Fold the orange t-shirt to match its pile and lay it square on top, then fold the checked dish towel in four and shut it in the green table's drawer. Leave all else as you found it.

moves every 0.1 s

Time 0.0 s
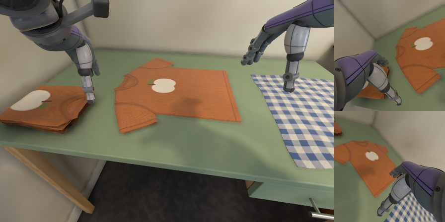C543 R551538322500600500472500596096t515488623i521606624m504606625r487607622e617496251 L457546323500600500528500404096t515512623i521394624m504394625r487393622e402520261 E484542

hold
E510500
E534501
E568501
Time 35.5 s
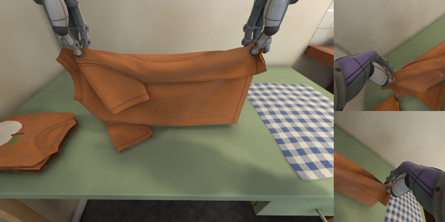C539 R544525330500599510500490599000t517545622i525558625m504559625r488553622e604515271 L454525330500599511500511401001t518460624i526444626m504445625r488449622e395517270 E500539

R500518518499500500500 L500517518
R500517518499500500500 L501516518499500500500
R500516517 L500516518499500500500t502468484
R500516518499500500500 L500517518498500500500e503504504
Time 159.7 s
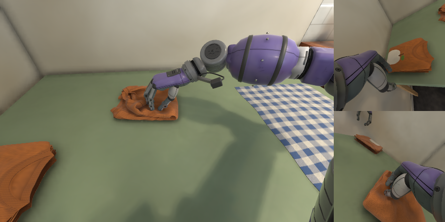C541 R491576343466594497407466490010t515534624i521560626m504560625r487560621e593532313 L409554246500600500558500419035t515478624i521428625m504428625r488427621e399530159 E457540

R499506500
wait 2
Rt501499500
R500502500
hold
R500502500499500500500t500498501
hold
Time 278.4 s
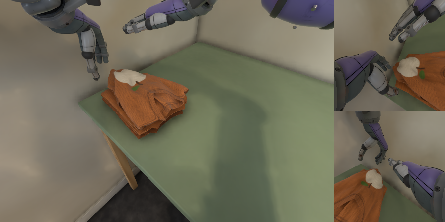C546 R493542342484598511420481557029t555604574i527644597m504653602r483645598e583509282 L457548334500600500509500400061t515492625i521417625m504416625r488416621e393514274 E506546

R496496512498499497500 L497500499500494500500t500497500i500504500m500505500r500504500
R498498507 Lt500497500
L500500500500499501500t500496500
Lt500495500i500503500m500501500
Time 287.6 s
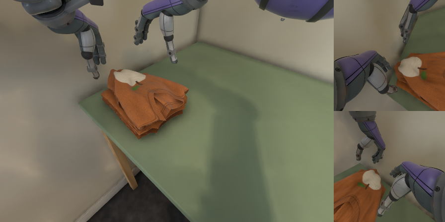C546 R492542344486599510420483557096t515488622i521606624m504607625r487607622e579509284 L456548334499600500513500401052t515487625i521420625m504420625r488419621e394514275 E506546

R501500501t500501501i500499501m500499500r500499500 L500500501500497500500
R501500502m500498500r500498500 L501501502500494499500t500499500r500501500
R502500503 L501502503499490499500i500501500m500501500
R502500504499500499500t500501500i500498501m500498500r500498500 L501503504499488500500t500498500m500502500r500502500
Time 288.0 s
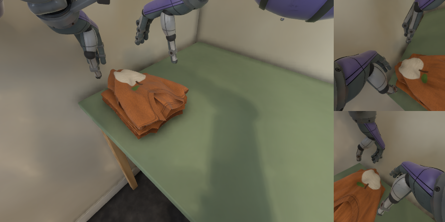C546 R492542345486599510420483557096t515489623i521605624m504605625r487605622e579509284 L456549335500600499523499403051t515486625i521421625m504420625r488420621e395513276 E506546

R502500505 L501504505499486500500t500495500i500502500m500501500
R501500505499500498500t500502501i500497501m500497500r500498500 L502505505499485500500t500498500m500502500
R502500505499500498500 L502506505499485500500t500496499i500503500r500501500
R502499505499499498500t500503501m500497500r500497500 L502506505500487500500t500501500i500501500e511497509
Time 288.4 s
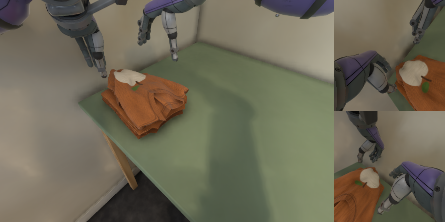C546 R493542347489599508419486557095t515491624i521602626m504602625r488603622e577509285 L457551337501600498542498409044t515482624i521423625m504422625r488421621e400513281 E506546

R502500505498500498500t500505501i500501500m500499500 L501506504500488499500e511497508
R502500505498500498500t500511502i500497501m500498501r500497500 L501506504499489499500e509498507
R501500506499500498500t500502500i500497500m499497500 L501507503499490500500
R501500506499500498500t500502500i500499500m500498500r500496500 L501508502499491500500
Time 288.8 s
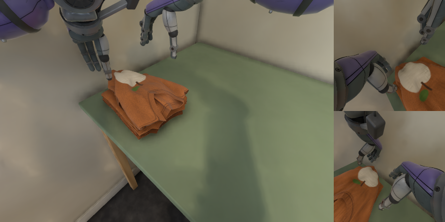C546 R494542350492599506419490557085t515498625i520597627m504599625r488600622e574509286 L458554339502600497556497417046t515484625i521423625m504423625r488422622e404513284 E506546

R501501505498500497500t500511501i500495501m500496500r500497500 L501508502499492500500
R501500505498501497500t500501499i501503498m500496500r500496500 L501508502500492499500
R501501505498501497500t500499499i501499498m500496500 L502508501500494499500
R501502505498502497500t500499500i500506499m500499500 L501509501499495500500
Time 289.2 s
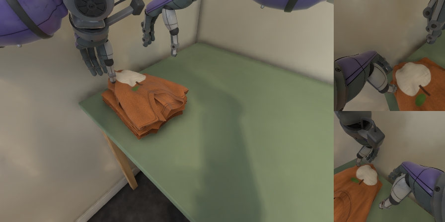C546 R495543352496600503419495558078t515501625i521594627m504595625r488595621e571508287 L458557339503600497564495423046t515484625i521423625m504423625r488422622e406514286 E506546

R500502505498502497500t500499499i500507498m500498500r500498500 L501509501499495500500
R500501505498502498500t500502500i500501499m500496500r500496500 L501508501500496500500
R500501504499501498500i500493499 L501507501500498499500
R501501503499501498500 L500505500
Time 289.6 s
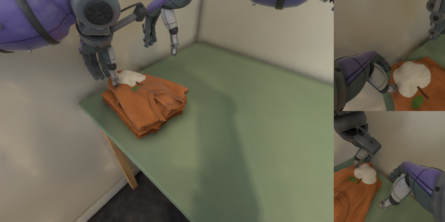C546 R495543353499600500420499560074t515503625i521592627m504591625r488592621e567508288 L459561340504600496568495426046t515484625i521423625m504423625r488422622e407515287 E506546

Ri500497498 L500503500500499500500
Rt500507500i500504500m500497500
Rt500516500i500499502m500495500
Rt500499500i500499500m499500500
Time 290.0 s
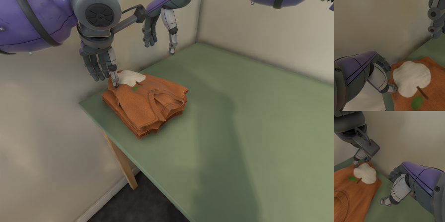C546 R495543353500600500420500561062t515513625i521593627m504588625r488591621e567508288 L459561340504600496568495427046t515484625i521423625m504423625r488422622e407516288 E506546

Ri500497499m500502500
Rm500503500 L500505500
Rt500496499 L500511500
L500515500
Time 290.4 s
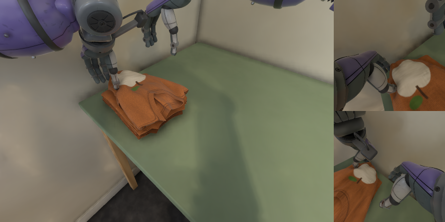C546 R495543353500600500420500561072t515503625i521591626m504591625r488591621e567508288 L459564340504600497568495427046t515484625i521423625m504423625r488422622e407517288 E506546

L500514500
L500510500
hold
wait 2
L500502500
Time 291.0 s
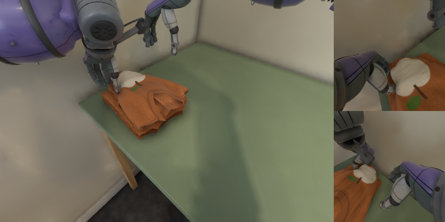C546 R495543353500600500420500561073t515503624i521591626m504591625r488591621e567508288 L459566340504600496568494427046t515484624i521423625m504423625r488422622e407519288 E506546

hold
Lt500499500
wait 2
Lr500505500
L499501500t501492499i500504500m500502500r500506500
Lt500498500i500502500r500501500
Lt500494500i500503500r500503500
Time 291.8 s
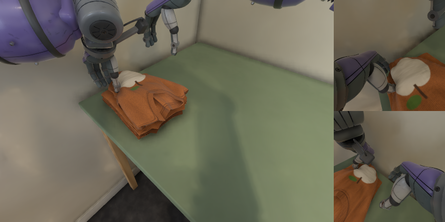C546 R495543353500600500420500561073t515503624i521591626m504591625r488591621e567508288 L459566340504600496568494427042t515482624i521425625m504424625r488426622e407519288 E506546

Lt501485498i500507499m500504500r500503500
L500501500t501483497i500508499r500504500
Lt502476493i500513497m500508498r500504500
Lt502481495i500511498m500508499r500505500
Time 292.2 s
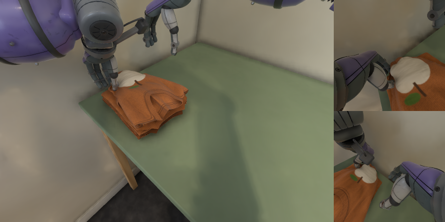C546 R495543353500600500420500561073t515503624i521591626m504591625r488591621e567508288 L459566340504600496568495427019t516466622i521435624m504429624r488430622e407519288 E506546

Lt502486496i500509498m500507499r500505500
Lt500496500i500504500m500504500r500505500
Lt500502501i500501500r500505500
L500501500t499504503i500500501m500501501r500504500
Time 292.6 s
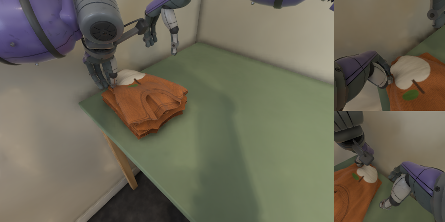C546 R495543353500600500420500561073t515503624i521591626m504591625r488591621e567508288 L459566340504600496568495427004t516458620i521441623m504436624r488437622e407519288 E506546

Lt499506503i500499501r500503500
L500501500t499506502i500498501r500503500
Lt500505502i500499501r500503500
Lt500505502
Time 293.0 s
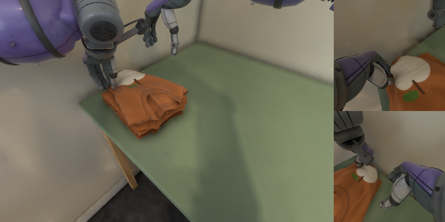C546 R495543353500600500420500561073t515503624i521591626m504591625r488591621e567508288 L459567340504600497568495427009t515462622i521439625m504437625r488441622e407519288 E506546

Li500499500
Lt500506501i500498500m500499500r500497500
Lt500509502i500496501m500498501r500493500
Li500496501r500493500
Lt500508501
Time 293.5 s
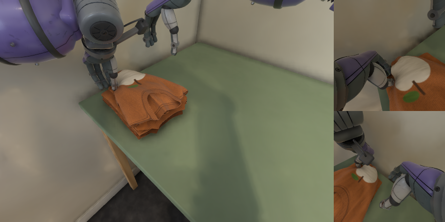C546 R495543353500600500420500561073t515503624i521591626m504591625r488591621e567508288 L459566340504600497568495427016t515467624i521436626m504435625r488436622e407519288 E506546

Lt500508501m500499500r500498500
Lt500508501
Lt500507501
Lt500499500i500503499m500501499r500505500
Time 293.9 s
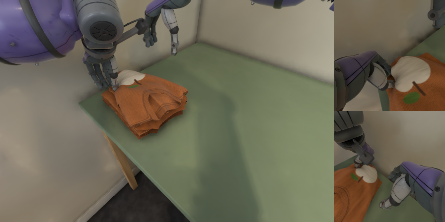C546 R495543353500600500420500561073t515503624i521591626m504591625r488591621e567508288 L459566340504600497568495427022t515471624i521434626m504434625r488434622e407519288 E506546

Lt501490498i500508498m500504499r500507500
Lt502481494i499512496m500506498
Lt502477492i499512496m500507498
Lt503477490i499512496m500507498r500502500
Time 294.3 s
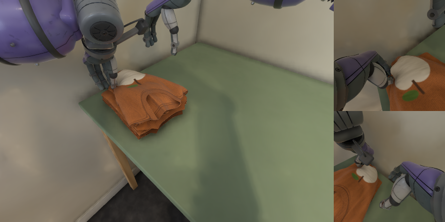C546 R495543353500600500420500561073t515503624i521591626m504591625r488591621e567508288 L459567340504600496568495427003t516459621i520444623m504439624r488440622e407519288 E506546

Lt503480491i500512496m500505498
Lm500504499r500502500
L500501501t502485494i500512496r500503500
Lt501490496i499510496m500502500r500503500
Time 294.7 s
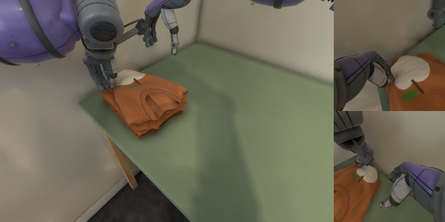C546 R495543353500600500420500561073t515503624i521591626m504591625r488591621e567508288 L459567340504600496568495427000t516456621i521442624m504444622r488443622e407519288 E506546

Lt501494499i499508498m500500501r500503500
L500501500t500498500i499506499m500499501
Lt500501501i500505499m500499501
Lt501496499i500507498m500501501r500502500
Lt501496499
Lt502488495i499511496m501503499
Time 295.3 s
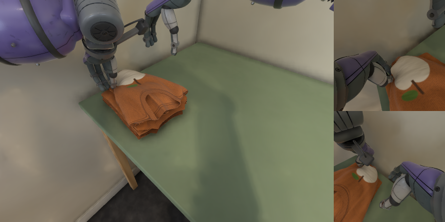C546 R495543353500600500420500561073t515503624i521591626m504591625r488591621e567508288 L459567340504600497568495427000t516457622i521443625m504445624r488447622e407519288 E506546

Lt503477489i498518493m501506497r500501500
Lt503475487i498519492m501507497
hold
Lt505475487i502520491m500507497r500501500
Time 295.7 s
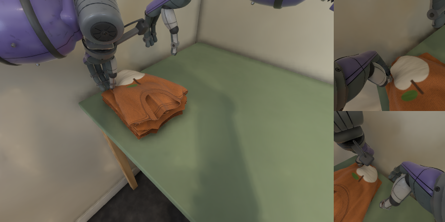C546 R495543353500600500420500561073t515503624i521591626m504591625r488591621e567508288 L459567340504600497568495427000t513456622i517443625m504446624r488448622e407519288 E506546

Li503521491
Lt505474487r500501500
Lt504475487r500501500
Lm500504498r500501500
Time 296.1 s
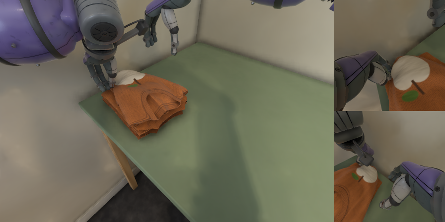C546 R495543353500600500420500561073t515503624i521591626m504591625r488591621e567508288 L459567340504600496568495427000t514450620i527445625m504449623r488450622e407519288 E506546

Li493519492r500501500
Lr500501500
Lm501505498
Lt505480489m501506498r500501500
hold
Li495520491
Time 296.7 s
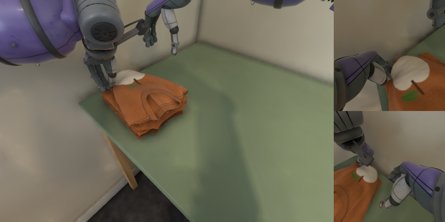C546 R495543353500600500420500561073t515503624i521591626m504591625r488591621e567508288 L459567340504600497568495427000t513450620i525445626m504449623r488451622e407519288 E506546

Lr500501500
hold
Li499522490
hold
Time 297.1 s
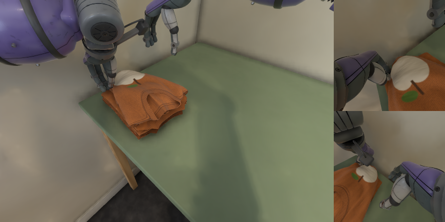C546 R495543353500600500420500561073t515503624i521591626m504591625r488591621e567508288 L459567340504600496568495427000t512450620i522445626m503448624r488452622e407519288 E506546

hold
Lt507479489
hold
L500500500500501500500
L499499499500503500500
L499499498500505500500m501508496
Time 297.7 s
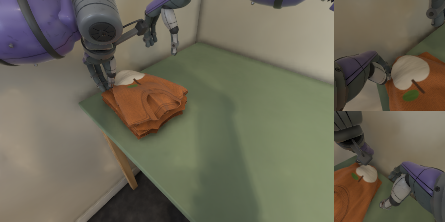C546 R495543353500600500420500560073t515503624i521591626m504591625r488591621e567508288 L458567340504600496566495425000t512449620i523444626m504448624r488452622e407519288 E506546

L498498496500506500500
L497498495500507501500
L497497495501509501500
L497498495501510501500
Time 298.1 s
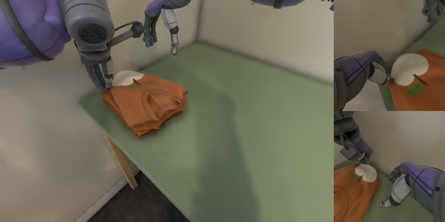C546 R495543353500600500420500560073t515503624i521591626m504591625r488591621e567508288 L457566338502600497557496418000t512449620i523444626m504448624r488452622e404519285 E506546

L497499495501510500500
L497500495500510500500
L497500495500510500500
L496500495501510501500
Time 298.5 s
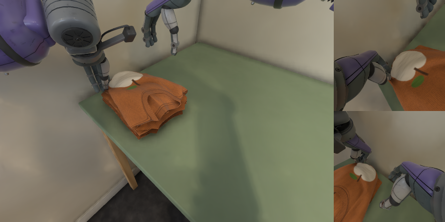C546 R495543353500600500420500560073t515503624i521591626m504591625r488591621e567508288 L456566336501600497545497411000t512449620i523444626m504448624r488452622e399519282 E506546

L496500495501510501500
L496500495501510500500
L497501495501510500500
L497501495501510500500
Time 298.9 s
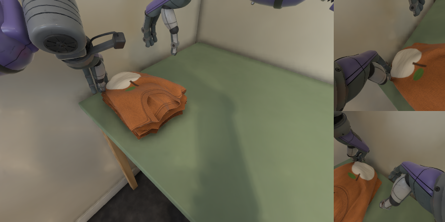C546 R495543353500600500420500560073t515503624i521591626m504591625r488591621e567508288 L455566334500600499532499405000t512449620i523445626m504448624r488452622e395521278 E506546

L497501495501509500500
L497501496500507500500
L498501497500505500500
L499501498500504500500
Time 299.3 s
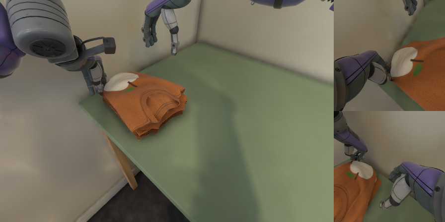C546 R495543353500600500420500561073t515503624i521591626m504591625r488591621e567508288 L454566332500600500523500403000t512449620i523445626m504448624r488452622e392521274 E506546

hold
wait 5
Lt505488494i497516493m501505498r500498500
L500501501500499500500t504502501i498507497m501500500r500494500
Lt503518504i498495499m500491501r500488500
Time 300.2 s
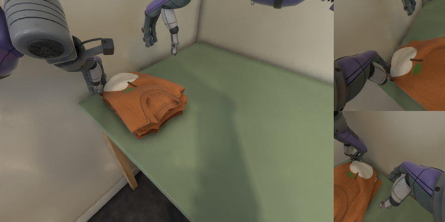C546 R495543353500600500420500561073t515503624i521591626m504591625r488591621e567508288 L454566332500600500522500402000t512449620i522444626m504447624r488450622e391522274 E506546

L499501500t503515504i499499499m500497501r500493500
Lt504522505i498495499m500493501r500492500
Lt501514501i500492499m500492500r500491500
Lt500508500i500493500
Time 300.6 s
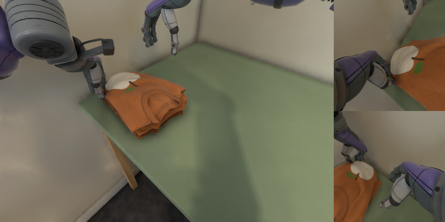C546 R495543353500600500420500560073t515503624i521591626m504591625r488591621e567508288 L453566332500600500522500403017t516471625i521438625m504439625r488438622e391522274 E506546

hold
Lt499500500
Lt500501500i500498500m500497500r500498500
Lt500503500i500496500m500496500r500496500
L500499500
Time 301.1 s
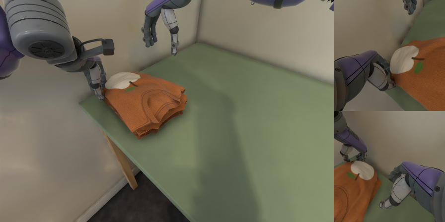C546 R495543353500600500420500561073t515503624i521591626m504591625r488591621e567508288 L453566332500600500522500403026t515474624i521433625m504433625r488432622e391522274 E506546

hold
Lt500502500i500498500m500498500r500498500
L500499500t500503500i500497500m500497500r500497500
L500498499r500498500
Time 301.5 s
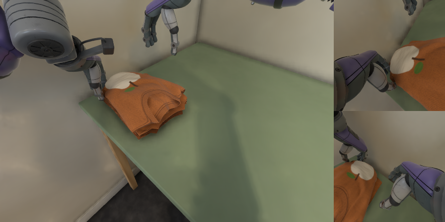C546 R495543353500600500420500561073t515503624i521591626m504591625r488591621e567508288 L453566332500600500522500403034t515478624i521428625m504428625r488427622e391522274 E506546

L499492499501501500500t500504500i500497500m500497500r500497500
L497486499501502500500
L496481498500503500500t500503500i500497500m500497500r500497500
L496479497500504500500t500502500
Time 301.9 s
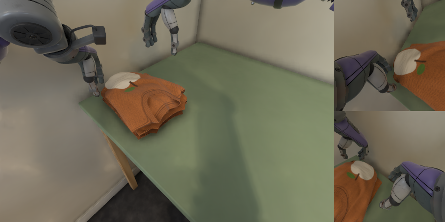C546 R495543353500600500420500560073t515503624i521591626m504591625r488591621e567508288 L452560331500600500519500402041t515481624i521425625m504425625r488424622e390520272 E506546

L497482496500505500500
L498486494500505500500t500501500i500499500m500499500r500499500e496493492
L499490492500506500500
R500500500 L500490489500506500500t500501500i500499500
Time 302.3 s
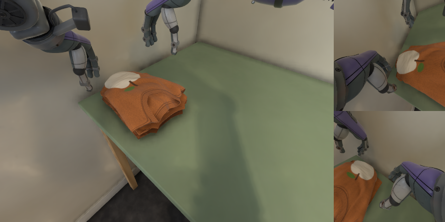C546 R495543353500600500420500561073t515503624i521591626m504591625r488591621e567508288 L452554329500600500513500401043t515482624i521424625m504424625r488423622e388518269 E506546

L501490486500507500500
L502491484500508500500
L503494482499508500500
L504494480499509500500
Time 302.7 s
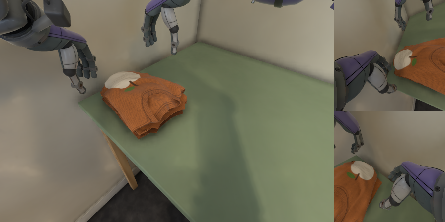C546 R495543353500600500420500561073t515503624i521591626m504591625r488591621e567508288 L453551322500600500500500400044t515483624i521423625m504424625r488423622e386517265 E506546

L505495479500509500500
L505497480500509500500
L504499484500507500500
L503500488499505500500
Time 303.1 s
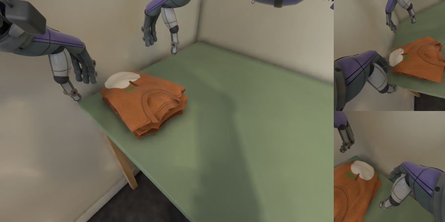C546 R495543353500600500420500560073t515503624i521591626m504591625r488591621e567508288 L455549314500600501489501401044t515483624i521423625m504424625r488423622e383518261 E506546

hold
L500500498
hold
L500500500
L501500501
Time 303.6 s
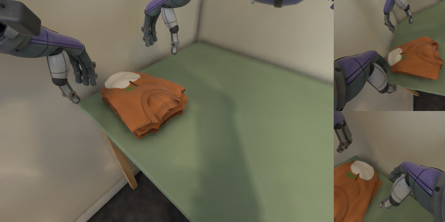C546 R495543353500600500420500561073t515503624i521591626m504591625r488591621e567508288 L455549313500600500488500401044t515483624i521423625m504424625r488423622e383518261 E506546

R503500501 L503500502500501500500 B499500502
R508500503500501500500 L506500505 B497501505
R513500505500502500500 L510500507500502500500 B495502509
R517500506500503500500 L514500510500503500500 B493502513
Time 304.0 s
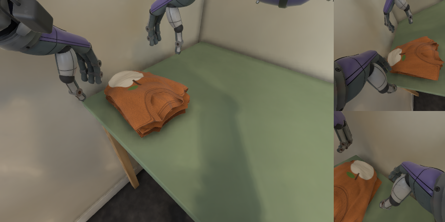C546 R499543355500600500421500562073t515503624i521591626m504591625r488591621e569508288 L458549315500600500486500401044t515483624i521423625m504424625r488423622e385517264 E506546

R521500507500503500500e511499496 L517500512500504500500e511493515 B492502516
R526500508500504500500e512499496 L520499514500504500500 B491502519
R529499509500504500500e513499495 L522499515501504500500 B490503521
R529500509500504500500 L524500515501504499500 B489503522
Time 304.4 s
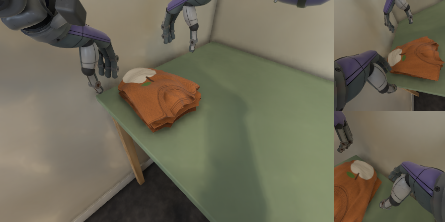C546 R508543358499600500424500565073t515503624i521591626m504591625r488591621e573508286 L465549320499600500481500402044t515483624i521423625m504424625r488423622e390514271 E506546

R531501509500505500500 L525501515500505499500 B488504523
R531500508500505500500 L525500515500505500500 B488503522
R530499508500505500500 L524500515500504500500 B489503522
R528500507500504500500 L524500513500504500500 B489503521
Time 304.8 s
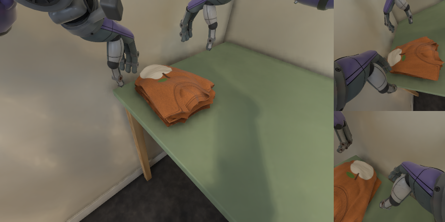C546 R522543362499600500430500571073t515503624i521591626m504591625r488591621e579509285 L476549328500600499474499403044t515483624i521423625m504424625r488423622e399513281 E506546

R524501505500503500500 L520500511501504500500 B491503518
R521501504500503500500 L517500510501503500500 B492502515
R517500503500503500500 L514500507500502500500 B494502512
R512500503 L510500505 B496501509
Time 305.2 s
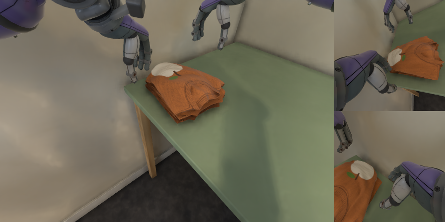C546 R530543363499600500433500574073t515503624i521591626m504591625r488591621e582510283 L483549331500600500470500405044t515483624i521423625m504424625r488423622e404513285 E506546

R506500502 L505500503500501499500 B497501505
hold
L501500500
hold
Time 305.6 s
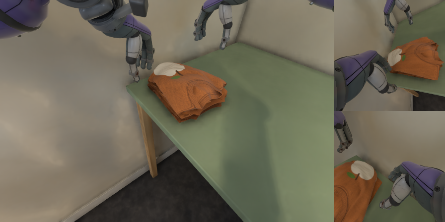C546 R531543364499600500433500574073t515503624i521591626m504591625r488591621e582511283 L484549332500600500469500405044t515483624i521423625m504424625r488423622e405513285 E506546

hold
hold
hold
R500501500
L500501500
